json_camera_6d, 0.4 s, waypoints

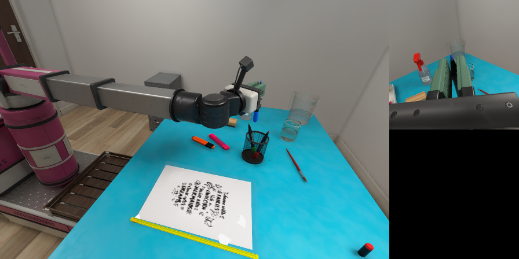R 190 -121 538, 77 -41 49, 64 40 -66, 12. Camera 453, 3 -85 -53
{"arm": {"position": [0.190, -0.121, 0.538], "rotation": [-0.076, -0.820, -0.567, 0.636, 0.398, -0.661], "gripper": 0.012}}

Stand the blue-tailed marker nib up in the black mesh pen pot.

{"arm": {"position": [0.193, -0.045, 0.588], "rotation": [-0.074, -0.821, -0.566, 0.636, 0.398, -0.661], "gripper": 0.000}}
